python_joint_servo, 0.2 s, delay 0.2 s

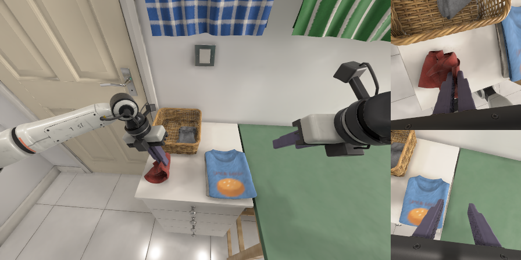R joints 91 72 -73 143 -103 90 70, 401 -255 1042, 50 0 -87, 0 -100 0, 51. L joints 70 41 -77 100 -95 81 48, 453 122 872, -4 -26 -97, -14 -96 26, 7. Torso joints 373. Base. Head 0 45. Camera 152 0 1344, 71 0 -71, 0 -100 0
right.servo_j([1.597, 1.254, -1.275, 2.491, -1.803, 1.579, 1.213])
right.gripper.move(0.051)
left.servo_j([1.220, 0.713, -1.345, 1.747, -1.658, 1.411, 0.839])
left.gripper.move(0.007)
torso.move(0.373)
base.move(0.000, 0.000, 0.000)
head.move(-0.001, 0.783)

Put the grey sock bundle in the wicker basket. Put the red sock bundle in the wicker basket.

left.servo_j([1.169, 0.732, -1.345, 1.774, -1.660, 1.353, 0.805])
left.gripper.move(0.005)
head.move(-0.003, 0.781)
